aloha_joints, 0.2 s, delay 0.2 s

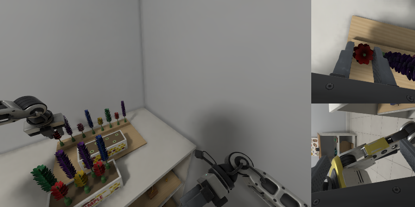R joints 7 43 -22 119 -74 82 -4, 270 -90 51, -30 85 -43, 50 -24 -83, 110. L joints 112 66 -122 89 -104 65 62, 526 464 103, 36 25 -90, 57 -82 0, 29. Torso joints 352. Base. Camera 132 -2 456, 90 -2 -44, -3 -100 0
[1.954, 1.156, -2.135, 1.559, -1.820, 1.128, 1.085, 0.26, 0.124, 0.759, -0.379, 2.082, -1.300, 1.423, -0.061, 1.00, 0.352, 0.000, 0.000, 0.000]

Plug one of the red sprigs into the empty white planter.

[2.020, 1.168, -2.094, 1.573, -1.790, 1.224, 1.049, 0.00, 0.124, 0.759, -0.379, 2.083, -1.300, 1.423, -0.061, 1.00, 0.352, 0.000, 0.000, 0.000]
